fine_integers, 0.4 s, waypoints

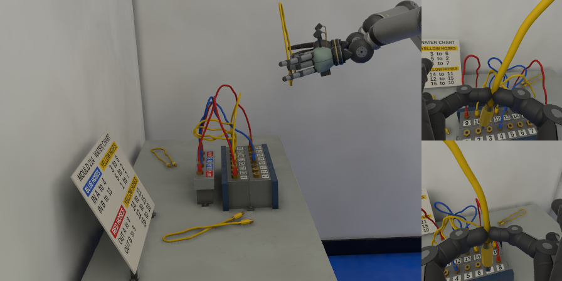R 667 -170 454, 98 0 -19, 0 -100 0, 0, tips 0 -13 130, 23 78 145, 0 3 132, -23 77 145. L 665 55 456, 98 0 -20, 0 -100 0, 0, tips 0 10 128, 23 -77 145, 0 -7 129, -23 -84 143. Base. Camera 543 1694 726, 22 -93 -30, -98 -21 -5
66688,-17004,45402,-24222,-95,-19997,0,0,-1346,13010,2303,7756,14468,0,334,13196,-2303,7735,14512,66536,5504,45565,-24277,-39,-19900,0,0,955,12809,2303,-7729,14509,0,-721,12887,-2303,-8415,14303,0,0,0

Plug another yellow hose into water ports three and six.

66529,-17000,44002,-24142,-7,-20202,31,0,-244,12307,2303,7766,14460,0,-1279,12084,-2303,7732,14489,67374,5355,43480,-24114,-68,-20021,0,0,-688,11621,2303,-7826,14504,0,1721,11056,-2303,-8837,14031,-3,6,0
